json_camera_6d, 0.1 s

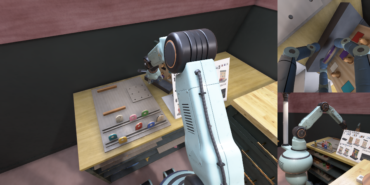R 110 -93 887, 15 32 93, 63 -76 17, 39, tips 0 -17 147, 28 15 149, -29 16 150. Base. Camera 697, 0 -66 -75
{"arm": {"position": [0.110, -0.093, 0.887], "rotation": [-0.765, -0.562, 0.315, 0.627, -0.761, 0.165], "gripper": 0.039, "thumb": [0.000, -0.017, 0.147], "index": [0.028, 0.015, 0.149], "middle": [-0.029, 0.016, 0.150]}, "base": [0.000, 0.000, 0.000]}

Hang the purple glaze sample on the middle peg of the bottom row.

{"arm": {"position": [0.134, -0.103, 0.901], "rotation": [-0.802, -0.517, 0.300, 0.579, -0.796, 0.175], "gripper": 0.024, "thumb": [0.000, -0.017, 0.147], "index": [0.022, 0.014, 0.148], "middle": [-0.022, 0.015, 0.148]}, "base": [0.000, 0.000, 0.000]}
